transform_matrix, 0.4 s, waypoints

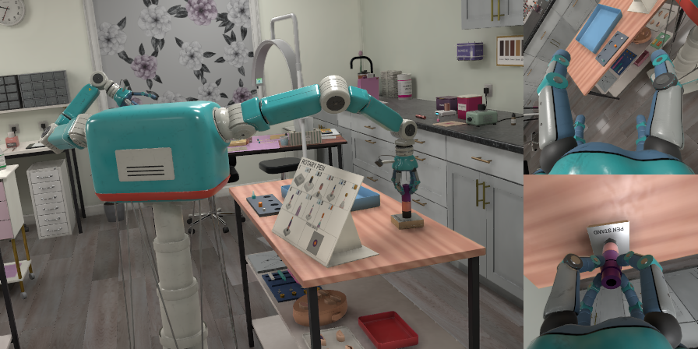R 201 -797 124, 1 -1 -100, 83 -56 1, 27, tips 0 -20 122, 20 0 122, 0 21 122, -20 0 122. L 389 222 433, 9 -76 -64, -96 -23 14, 126, tips 0 73 123, 73 0 123, 0 -73 123, -73 0 123. Base. Camera -1762 -783 658, 95 24 -22, 22 -97 -9
right matrix: 0.562 0.827 0.013 0.201 0.827 -0.562 -0.007 -0.797 0.002 0.014 -1.000 0.124; gripper: 0.027; thumb: 0.000 -0.020 0.122; index: 0.020 0.000 0.122; middle: 0.000 0.021 0.122; ring: -0.020 0.000 0.122
left matrix: 0.257 -0.962 0.090 0.389 -0.607 -0.234 -0.759 0.222 0.752 0.141 -0.645 0.433; gripper: 0.126; thumb: 0.000 0.073 0.123; index: 0.073 0.000 0.123; middle: 0.000 -0.073 0.123; ring: -0.073 0.000 0.123
base: 0.000 0.000 0.000

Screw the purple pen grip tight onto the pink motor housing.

right matrix: -0.009 1.000 0.007 0.201 1.000 0.009 -0.008 -0.796 -0.008 0.007 -1.000 0.123; gripper: 0.042; thumb: 0.000 -0.027 0.123; index: 0.028 0.000 0.123; middle: 0.000 0.029 0.123; ring: -0.027 0.000 0.123
left matrix: 0.258 -0.962 0.090 0.389 -0.607 -0.234 -0.759 0.222 0.751 0.141 -0.645 0.434
